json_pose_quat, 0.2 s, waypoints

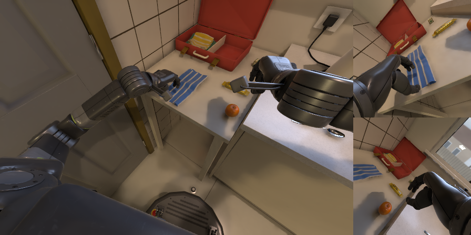R 486 -81 1022, 42 5 -91, 90 10 42, 20, tips 15 29 124, 23 64 125, 6 65 125, -10 40 66, -21 39 60. L 515 199 884, 28 -7 -96, -92 27 -28, 51, tips 15 -14 125, 24 -80 126, 6 -80 126, -10 -40 66, -22 -39 59. Base. Head 19 50. Camera 106 25 1321, 54 20 -82, 32 -95 -3
{"right": {"position": [0.486, -0.081, 1.022], "rotation": [0.143, 0.652, 0.727, 0.163], "gripper": 0.020, "thumb": [0.015, 0.029, 0.124], "index": [0.023, 0.064, 0.125], "middle": [0.006, 0.065, 0.125], "ring": [-0.010, 0.040, 0.066], "little": [-0.021, 0.039, 0.060]}, "left": {"position": [0.515, 0.199, 0.884], "rotation": [0.091, -0.596, 0.790, -0.111], "gripper": 0.051, "thumb": [0.015, -0.014, 0.125], "index": [0.024, -0.080, 0.126], "middle": [0.006, -0.080, 0.126], "ring": [-0.010, -0.040, 0.066], "little": [-0.022, -0.039, 0.059]}, "base": [0.000, 0.000, 0.000], "head": [0.327, 0.878]}

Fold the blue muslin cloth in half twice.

{"right": {"position": [0.486, -0.082, 1.022], "rotation": [0.142, 0.654, 0.726, 0.162], "middle": [0.006, 0.064, 0.125], "little": [-0.021, 0.040, 0.060]}, "left": {"position": [0.494, 0.210, 0.871], "rotation": [0.090, -0.592, 0.791, -0.125], "gripper": 0.052, "thumb": [0.015, -0.013, 0.125], "index": [0.023, -0.081, 0.126], "little": [-0.021, -0.039, 0.058]}, "head": [0.327, 0.876]}
